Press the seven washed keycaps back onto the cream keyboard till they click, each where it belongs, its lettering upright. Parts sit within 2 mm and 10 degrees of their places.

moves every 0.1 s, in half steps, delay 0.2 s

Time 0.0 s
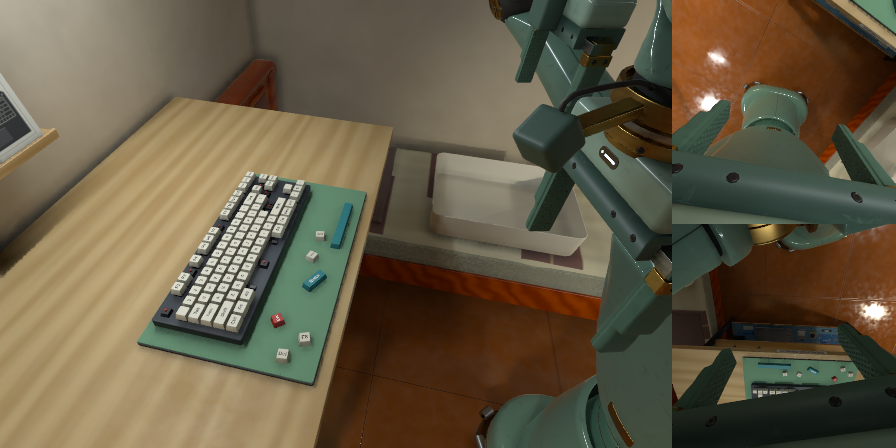C543 R566558372501600500505500400110e574542432 L548563305500600500495500600110e559527236

hold
B501500500
B504499501
R500500500 L500500500 B508498501
R500500500 B511497501
L500500500 B514497502
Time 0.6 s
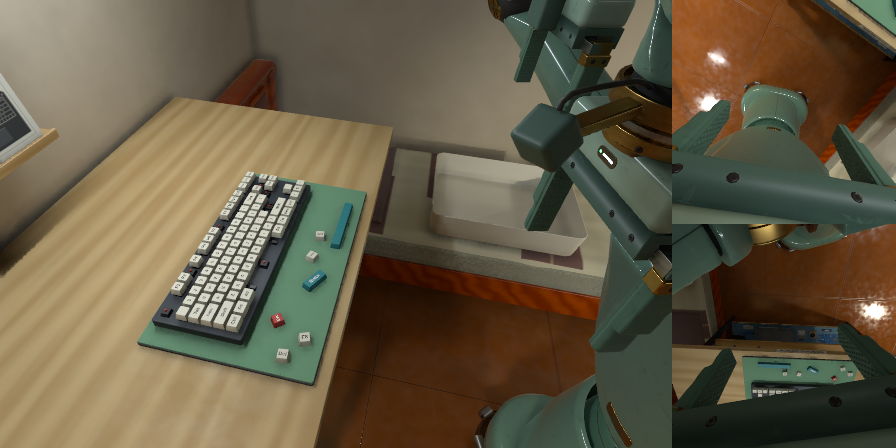C543 R565558372501600500505500400110e573542432 L548563305499600500495500600110e558527236

B517496503
B520495503
B520495503
B521495503
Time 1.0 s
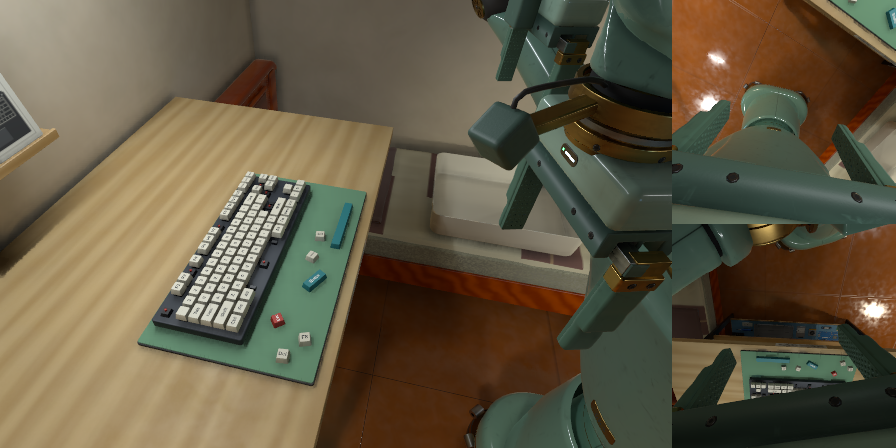C543 R558558372501600500506500400110e567542432 L541563305500600500494500600110e553527236

B521495503
B520495503
B518496502
B516496502
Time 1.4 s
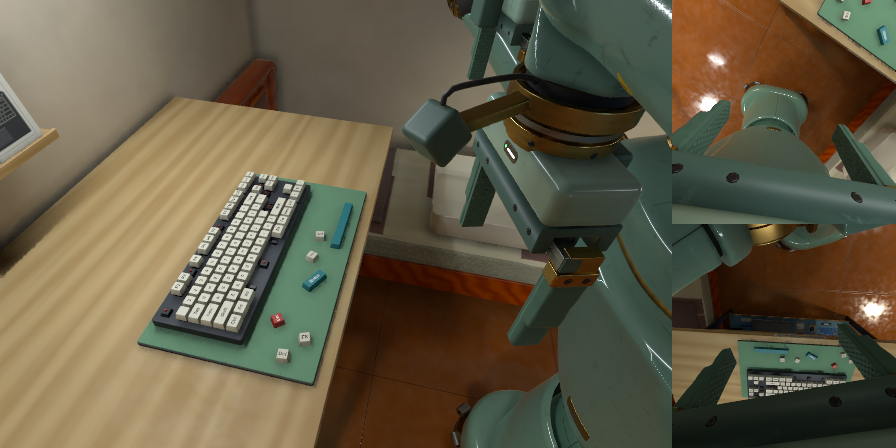C543 R549558373501600500507500400110e557542433 L532563306500600500493500600110e545527237

B512497502
B508498501
R503498500 B505499501
hold
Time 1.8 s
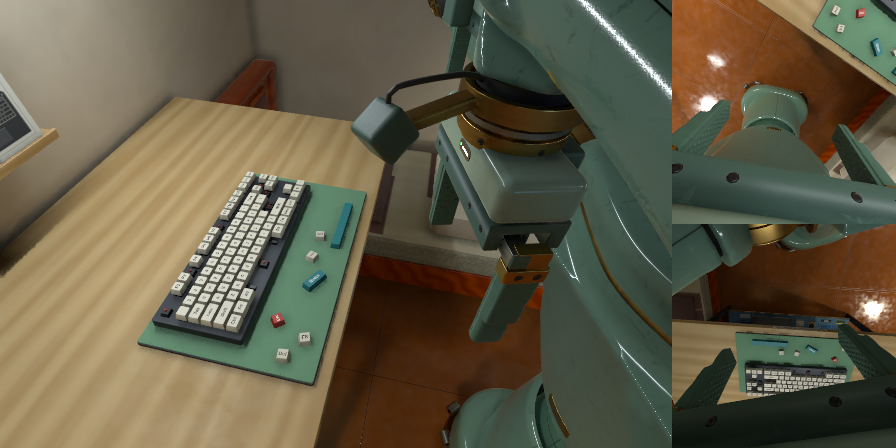C543 R542558374501600500507500400110e550542434 L526563307500600500493500600110e539527238

hold
hold
R494514503500512500480 L503498497
R485532507500528497461 L501500493e494508494
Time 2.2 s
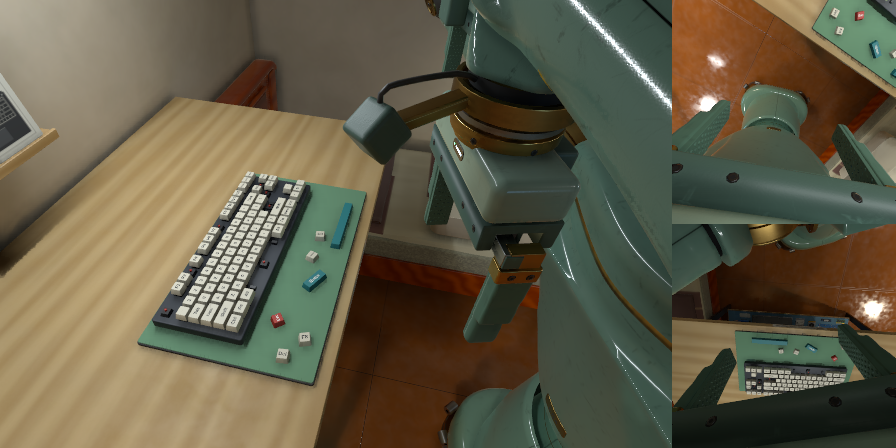C543 R542558374501600500508500400110e548542434 L526563307500600500493500600110e537527238

R468560513498554493500 L501500487e494510489
R454584519497576492473 L501500482
R441606523497596492500 L503498477
R434620528494608492480 L504498473
